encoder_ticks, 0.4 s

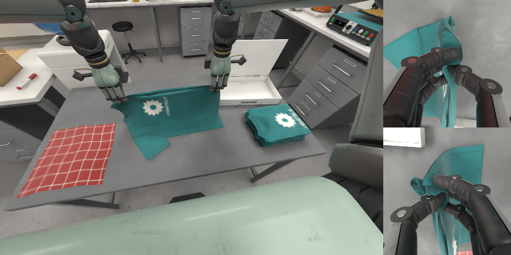R joints 129 27 -125 94 -73 32 -29, 564 -197 954, 1 -1 -100, -100 0 -1, 2, tips 0 -11 144, 23 -8 142, 0 9 147, -23 -2 144. L joints 130 28 -126 95 -73 33 -30, 563 200 956, 1 0 -100, 100 -1 1, 1, tips 0 9 144, 23 7 141, 0 -10 148, -23 -1 146. Torso joints 602. Base. Head -10 55. Camera 126 -13 1317, 56 -10 -82, -17 -98 0
3519,2360,626,3120,1213,2414,1714,2,0,-11,144,23,-8,142,0,9,147,-23,-2,144,3528,2370,619,3126,1220,2421,1709,1,0,9,144,23,7,141,0,-10,148,-23,-1,146,602,0,0,2048,1934,2674

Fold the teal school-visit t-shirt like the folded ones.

3552,2382,632,3176,1207,2423,1744,0,0,11,132,23,-12,140,0,-7,140,-23,-8,141,3556,2395,633,3178,1204,2427,1732,0,0,-12,131,23,7,141,0,9,140,-23,9,141,602,0,0,2048,1934,2674
